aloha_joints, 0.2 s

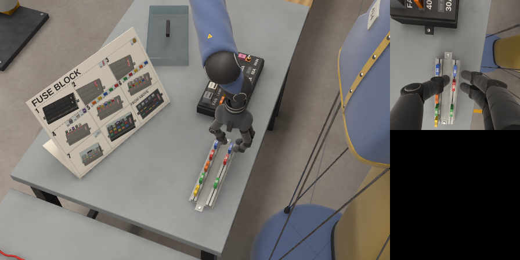R joints 80 22 -120 128 -69 -28 27, 428 -58 82, 0 -1 -100, -97 24 0, 22, tips 0 -23 177, 15 21 178, -15 21 178. Torso joints 942. Base. Camera 461 738 1251, 6 -58 -81, -99 -10 0
[1.403, 0.391, -2.093, 2.240, -1.196, -0.480, 0.476, 0.14, 0.000, -0.023, 0.177, 0.015, 0.021, 0.178, -0.015, 0.021, 0.178, 0.942, 0.000, 0.000, 0.000]

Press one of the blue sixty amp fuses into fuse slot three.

[1.400, 0.392, -2.089, 2.239, -1.190, -0.480, 0.471, 0.14, 0.000, -0.022, 0.177, 0.015, 0.021, 0.178, -0.015, 0.022, 0.178, 0.942, 0.000, 0.000, 0.000]
